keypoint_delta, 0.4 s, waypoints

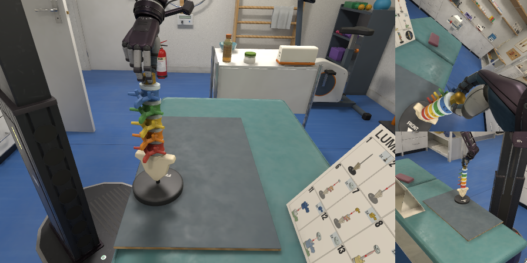R -101 183 523, -1 100 0, -22 0 -98, 21, tips 13 23 104, 20 55 105, 5 57 105, -8 34 52, -17 33 46. Base. Camera 525, 1 53 85, 100 -2 0

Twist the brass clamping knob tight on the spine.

R499499501505500480495500515t502519494i499491497m500490496r499500497l500500498 B500500500
